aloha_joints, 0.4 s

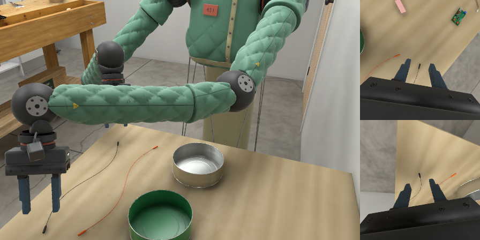R joints 31 34 -32 123 -135 99 17, 697 -154 64, 34 23 -91, -54 84 1, 46. L joints 67 -3 -51 50 24 -91 72, 1056 -85 80, 37 18 -91, 54 -84 6, 46. Torso joints 638. Camera 1334 347 546, -79 -35 -51, -41 91 1
[1.173, -0.060, -0.892, 0.876, 0.413, -1.589, 1.252, 0.42, 0.538, 0.591, -0.557, 2.152, -2.349, 1.732, 0.302, 0.42, 0.638]

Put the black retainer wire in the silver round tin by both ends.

[1.199, -0.098, -0.920, 0.791, 0.412, -1.573, 1.181, 0.42, 0.552, 0.586, -0.581, 2.143, -2.369, 1.740, 0.342, 0.42, 0.638]
